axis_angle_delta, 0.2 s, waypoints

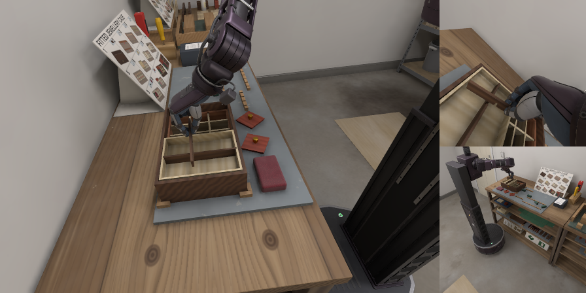R 567 -62 997, 1 -8 -100, 100 -8 2, 2, tips 12 32 105, 20 45 106, 6 47 106, -8 34 52, -18 33 47. Base. Camera 515 357 1319, -3 -74 -68, -99 10 -7

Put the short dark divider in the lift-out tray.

position: 0.2 0.6 -0.4; rotation: 0.42 -0.21 0.88 0.8; gripper: 0.0; thumb: 0.1 0.6 -0.2; index: -0.1 -0.3 -0.1; middle: 0.0 -0.3 -0.1; ring: 0.0 0.0 0.1; little: 0.0 0.0 0.0
base: 0.0 0.0 0.0
